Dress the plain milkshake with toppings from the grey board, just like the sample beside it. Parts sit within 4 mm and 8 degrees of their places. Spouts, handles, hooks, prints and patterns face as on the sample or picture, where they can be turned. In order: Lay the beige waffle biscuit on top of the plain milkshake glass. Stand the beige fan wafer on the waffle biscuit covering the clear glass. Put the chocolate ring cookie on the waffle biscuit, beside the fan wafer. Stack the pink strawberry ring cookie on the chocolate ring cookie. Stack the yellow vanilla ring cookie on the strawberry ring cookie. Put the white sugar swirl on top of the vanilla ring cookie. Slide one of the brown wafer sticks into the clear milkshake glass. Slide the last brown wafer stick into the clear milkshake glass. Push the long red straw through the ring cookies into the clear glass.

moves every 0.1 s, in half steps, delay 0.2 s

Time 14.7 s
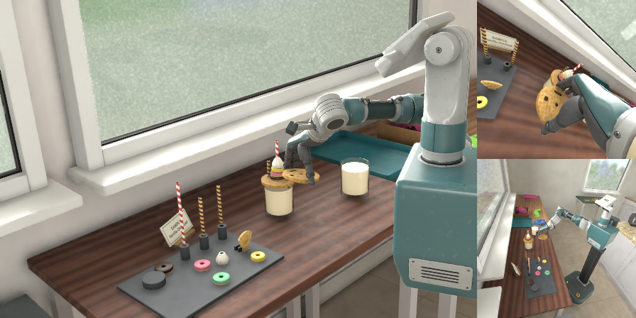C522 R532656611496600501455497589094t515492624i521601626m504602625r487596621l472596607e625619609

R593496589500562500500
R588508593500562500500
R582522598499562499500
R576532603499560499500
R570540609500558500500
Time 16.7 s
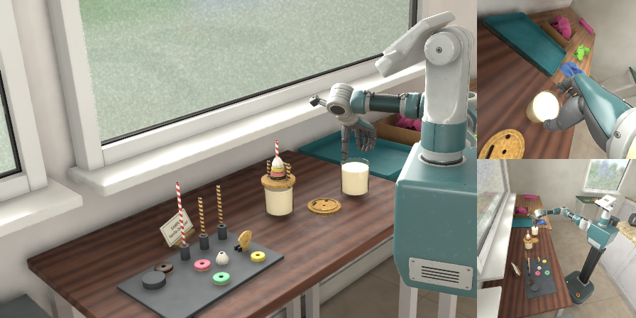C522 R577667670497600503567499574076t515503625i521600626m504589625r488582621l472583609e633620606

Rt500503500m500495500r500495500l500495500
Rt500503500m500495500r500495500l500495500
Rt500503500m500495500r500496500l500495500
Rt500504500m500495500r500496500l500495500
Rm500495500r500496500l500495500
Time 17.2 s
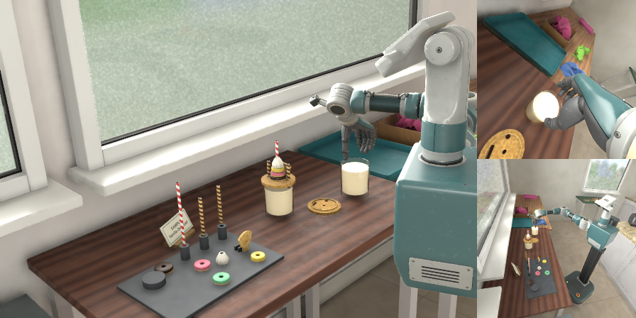C522 R577667670497600503567499574069t515508625i521602625m504582625r488574621l472574609e633620606

Rt500504500m500495500r500496500l500495500
Rt500504500m500495500r500496500l500495500
Rt500504500m500495500r500496500l500495500
Rt500505500m500495500r500496500l500495500
Rt500505500m500495500r500496500l501495500
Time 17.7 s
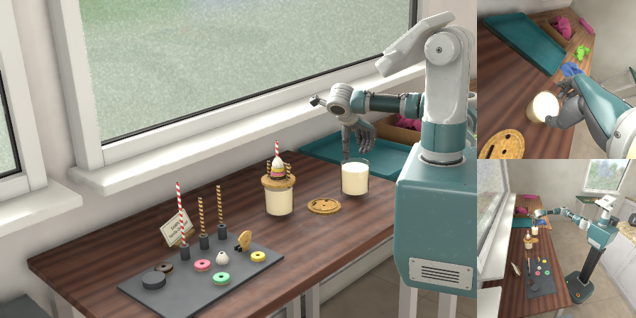C522 R577667670497600503567499574060t515513625i521602625m504574625r488568621l472567609e633620606

Rt500505500m500495500r500496500l501495500
Rt500505500m500495500r500496500l500495500
Rt500505500m500495500r500496500l500495500
Rt500506500m500495500r500496500l500495500
Rt500506500m500495500r500496500l500495500
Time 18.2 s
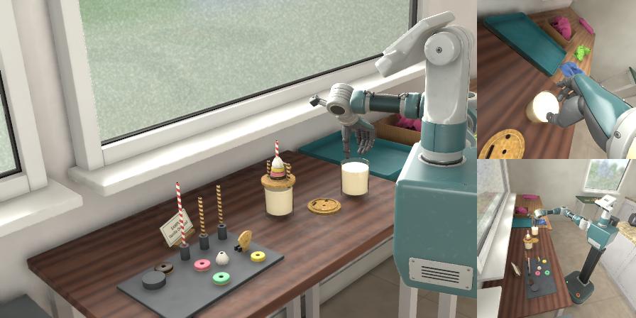C522 R577667670497600503567499574050t515519625i521602625m504566625r488562621l473559609e633620606

Rt500506500m500495500r500496500l500497500
Rt500506500m500495500r500496500
Rt500506500m500494500r500496500
Rt500505500m500494500r500496500
Rt500506500m500494500r500496500
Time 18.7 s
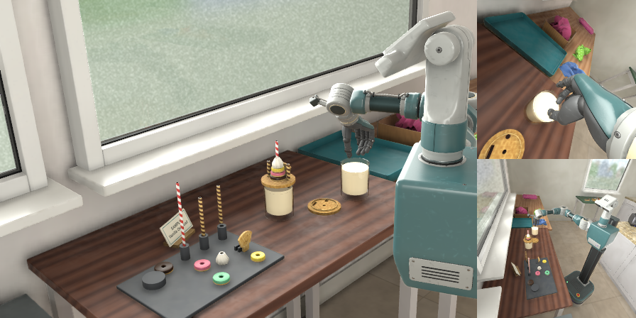C522 R577667670497600503567499574038t515528625i521602625m504559626r488556621l472553609e633620606

Rt500506500
Rt500506500
Rt500506500
Rt500506500
Rt500502499i500501500m500499499r499508501l499506501
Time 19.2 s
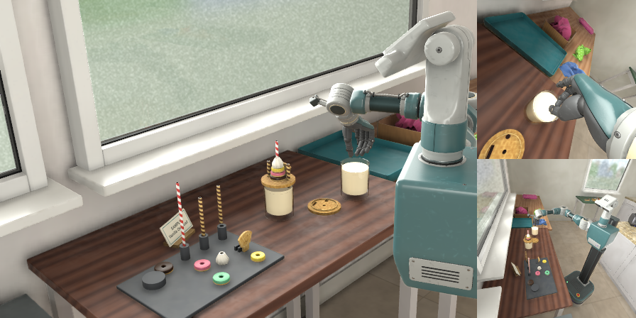C522 R577667670497600503567499574025t515537625i521602625m504551626r488551621l472553609e633620606

Rt500503498i500499500r500519500l500519500
Rt500502500i500498500r500500501l500504500
Ri500495500r500494500l501493499
Ri500495500r500493499l501492499
Ri500496500r500494499l501493499
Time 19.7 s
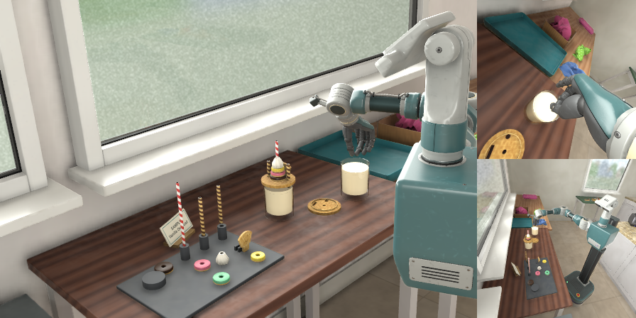C522 R577667670497600503567499574019t516542624i521601626m504550625r487563622l472565610e633620606

Ri500496500
Ri500496500
Ri500496500
Ri500496500
Ri500496500
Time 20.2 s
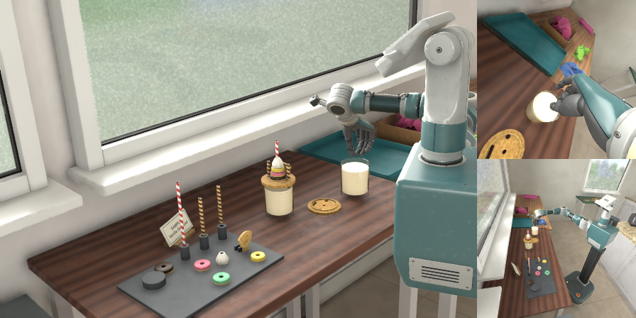C522 R577667670497600503567499574014t516542625i521593626m504551625r487551622l472553609e633620606

Ri500496500
Ri500496500
Ri500496500
Ri500496500
Ri500496500
Ri500495500
Ri500495500
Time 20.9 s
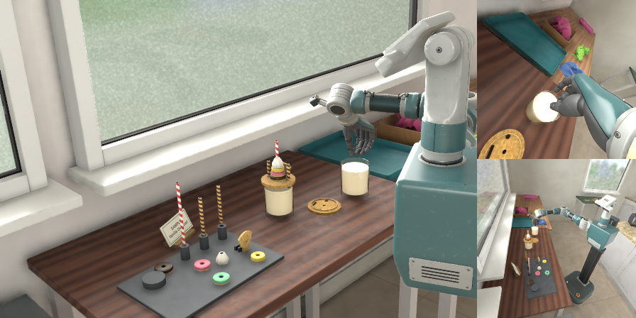C522 R577667670497600503567499574010t516543625i521584625m504551625r487551622l472553609e633620606

Ri501495500
Ri501495500
Ri500495500
Ri500495500
Ri500495500
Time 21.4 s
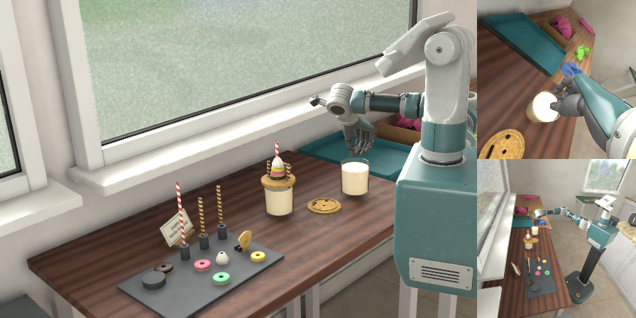C522 R577667670497600503567499574006t516543625i521577626m504551625r487551622l472553609e633620606

Rt499498500i500499501m500499499
Rt499485502i498510502m501492490r501496497l501498499
Rt499469503i496522501m502487471r503485478l507489491
Rt500456500i495525499m501492457r504484457l510482472
Rt501462497i496522496m501500464r502493454l505488458
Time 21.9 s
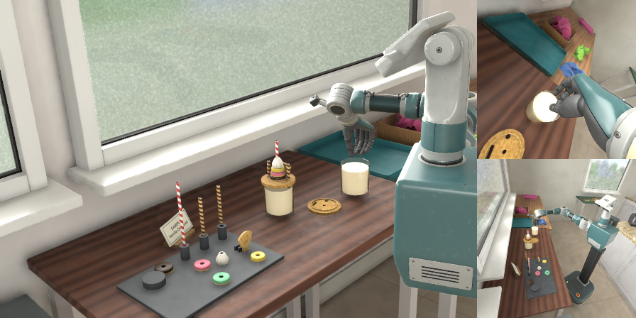C522 R577667670497600503567499574018t515529627i519583628m505542613r489545616l475549607e633620606

Rt501473495r500505468l500498462
Ri499506498r499506486l498504479
Rm500502497l499503493
Rm500502497l500501498
Rr500500499
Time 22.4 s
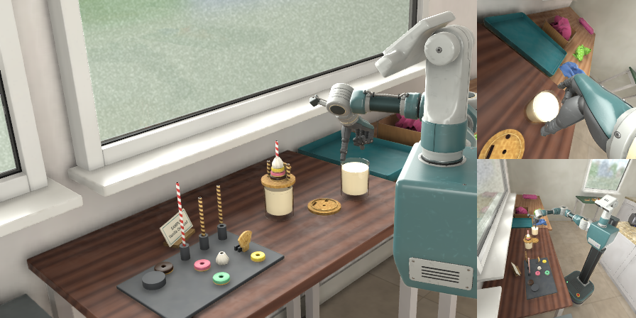C522 R577667670497600503567499574068t515489623i515603625m506542577r490540567l479539561e633620606

R502498496t500501500i500499500
R494492487
R484484474501500501500
R470478452504502504500
R458476432507502507500
R444488413515504514500
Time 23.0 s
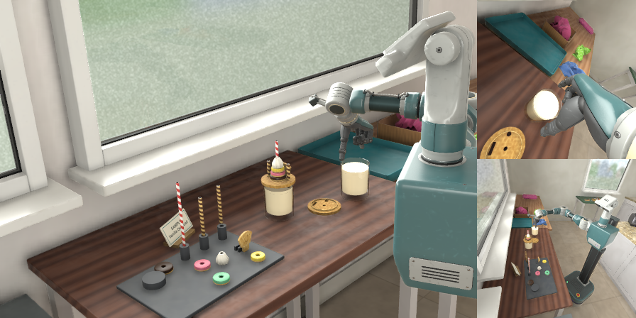C522 R575666668497600504567499574070t516489623i515604624m506544574r490540566l479540560e632620606

R439508404521508521500
R443538412524508524500
R453564429524508527500
R466592456523508525500
R480606478521508524500
